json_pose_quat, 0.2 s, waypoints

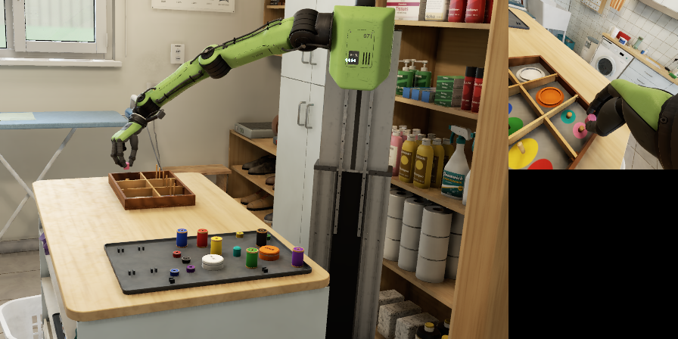R 113 -743 77, 11 10 -99, 82 -56 4, 11, tips 15 33 124, 23 59 126, 6 60 125, -11 44 55. Base. Camera 2012 104 574, -95 -20 -24, -22 97 5
{"arm": {"position": [0.113, -0.743, 0.077], "rotation": [0.017, -0.882, -0.466, -0.071], "gripper": 0.011, "thumb": [0.015, 0.033, 0.124], "index": [0.023, 0.059, 0.126], "middle": [0.006, 0.060, 0.125], "ring": [-0.011, 0.044, 0.055]}, "base": [0.000, 0.000, 0.000]}

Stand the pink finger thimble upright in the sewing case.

{"arm": {"position": [0.113, -0.743, 0.056], "rotation": [0.013, -0.907, -0.415, -0.071], "gripper": 0.000, "thumb": [0.016, 0.043, 0.122], "index": [0.023, 0.054, 0.124], "middle": [0.006, 0.057, 0.124]}}
